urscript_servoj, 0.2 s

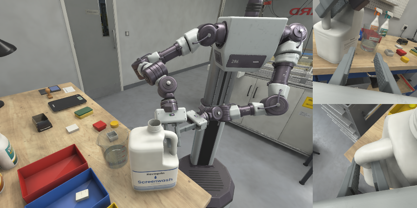R joints 3 62 -2 117 -55 -32 -93, 521 -380 162, 70 13 -71, 18 -98 0, 23. L joints 32 -9 -106 78 38 -16 -146, 357 -358 124, 47 -88 -6, -88 -47 0, 44. Torso joints 892. Camera 909 -445 552, -87 0 -49, -2 100 3
servoj([0.0583, 1.0785, -0.0300, 2.0457, -0.9537, -0.5532, -1.6302]) # right
rq_move(198) # right
servoj([0.5660, -0.1514, -1.8576, 1.3616, 0.6584, -0.2828, -2.5509]) # left
rq_move(148) # left
set_torso([0.892])

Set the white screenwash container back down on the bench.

servoj([0.0571, 1.0782, -0.0312, 2.0472, -0.9513, -0.5599, -1.6357]) # right
rq_move(156) # right
